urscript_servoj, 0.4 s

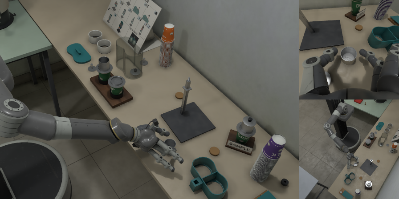R joints 94 88 58 87 12 -11 3, 614 -561 68, 80 -30 -53, -34 -94 1, 66, tips 0 -47 176, 30 122 160, 0 43 178, -30 121 160. Torso joints 789. Base. Camera 2 -1152 1217, 44 53 -73, 81 -58 6
servoj([1.6415, 1.5397, 1.0202, 1.5173, 0.2181, -0.2000, 0.0445])
rq_move(144)
set_thumb([0.000, -0.047, 0.176])
set_index([0.030, 0.122, 0.160])
set_middle([0.000, 0.043, 0.178])
set_ring([-0.030, 0.121, 0.160])
set_torso([0.789])
set_base([0.000, 0.000, 0.0000])

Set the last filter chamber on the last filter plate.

servoj([1.6409, 1.6115, 1.0295, 1.4778, 0.1752, -0.2000, 0.0263])
rq_move(137)
set_thumb([0.000, -0.048, 0.176])
set_index([0.030, 0.126, 0.156])
set_middle([0.000, 0.046, 0.178])
set_ring([-0.030, 0.125, 0.157])
